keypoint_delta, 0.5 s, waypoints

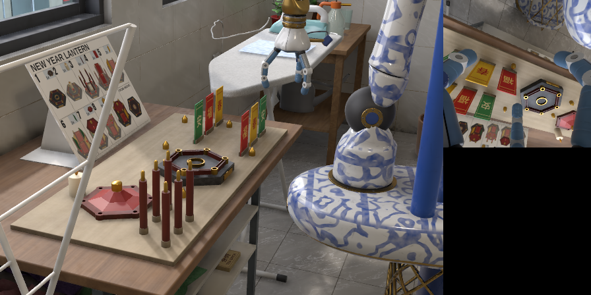R 190 450 1639, -1 100 0, -45 0 -89, 107, tips 0 -65 147, 52 30 147, -52 30 147. Base. Camera 671, 1 36 93, 100 -3 0

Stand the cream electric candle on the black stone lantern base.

R390522439499502448486497550t500515500i481488500m519489500 B500500500
